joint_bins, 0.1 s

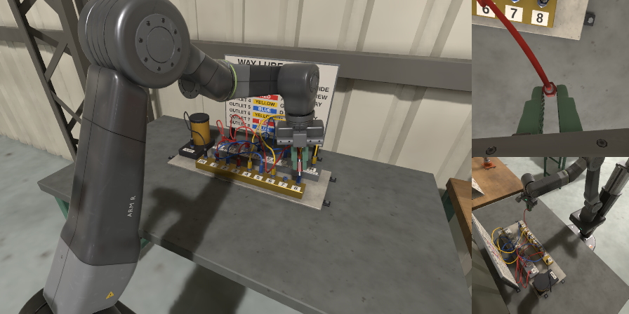R joints 9 34 67 -7 76 -25, 597 -181 981, 3 -13 -99, 30 -94 13, 13. Torso joints 350. Base. Camera 27 -307 1356, 74 42 -53, 49 -87 0

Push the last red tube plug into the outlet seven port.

128 126 129 136 118 132 1 128 128 128 128
